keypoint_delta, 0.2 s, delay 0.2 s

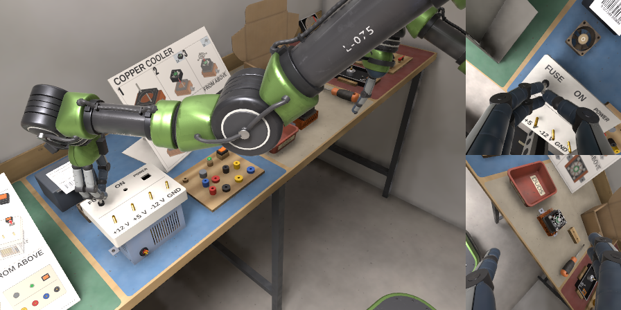R 282 518 923, -44 81 39, -21 -51 83, 126, tips 0 -75 146, 12 74 147, -12 74 147. L -327 548 577, -4 99 -11, 17 12 98, 0, tips 0 7 145, 12 -8 147, -12 -4 145. Base. Camera 703, -4 63 78, 100 7 0

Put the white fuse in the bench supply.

R500500500i500500500m500500500 L500502501t500496499i500506498m500501500 B500500500
